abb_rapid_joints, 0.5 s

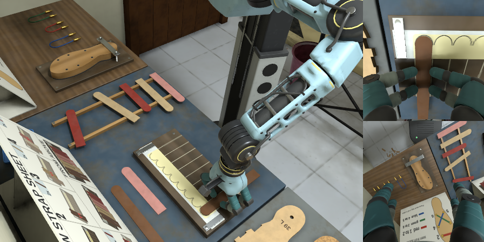R joints 111 16 -93 77 109 -97 -28, 489 -27 1149, 0 0 -100, 0 100 0, 112, tips 19 -66 131, 19 66 131, -19 66 131, -19 -66 131. L joints 60 112 -104 105 91 -47 107, 219 564 834, 0 0 -100, 43 -90 0, 18, tips 19 17 109, 19 -17 109, -19 -17 109, -19 17 108. Torso joints 740. Base. Camera 475 974 1590, -21 -66 -72, -97 24 6
T_ROB_R: MoveAbsJ [110.7,15.6,-92.7,77.2,108.9,-97.2,-27.6], vmax, fine, tool0;
T_ROB_R: g_MoveTo 111.7;
T_ROB_R: Set_thumb [18.6,-65.8,131.2];
T_ROB_R: Set_index [18.6,65.7,131.2];
T_ROB_R: Set_middle [-18.6,65.7,131.2];
T_ROB_R: Set_ring [-18.6,-65.7,131.2];
T_ROB_L: MoveAbsJ [60.4,112.2,-103.6,105.1,90.8,-47.3,107.0], vmax, fine, tool0;
T_ROB_L: g_MoveTo 18.1;
T_ROB_L: Set_thumb [18.6,17.0,108.6];
T_ROB_L: Set_index [18.6,-17.3,108.9];
T_ROB_L: Set_middle [-18.6,-17.2,108.7];
T_ROB_L: Set_ring [-18.6,17.0,108.5];
Set_torso [740.3];
Set_base [0.0,0.0,0.0];

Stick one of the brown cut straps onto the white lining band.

T_ROB_R: MoveAbsJ [110.7,15.5,-92.7,77.1,108.9,-97.2,-27.7], vmax, fine, tool0;
T_ROB_L: MoveAbsJ [61.5,106.0,-99.1,99.3,93.4,-54.9,107.0], vmax, fine, tool0;
T_ROB_L: g_MoveTo 19.3;
T_ROB_L: Set_thumb [18.6,17.2,108.6];
T_ROB_L: Set_index [18.6,-17.6,108.9];
T_ROB_L: Set_middle [-18.6,-17.5,108.6];
T_ROB_L: Set_ring [-18.6,17.3,108.4];
Set_base [0.1,-0.1,0.0];
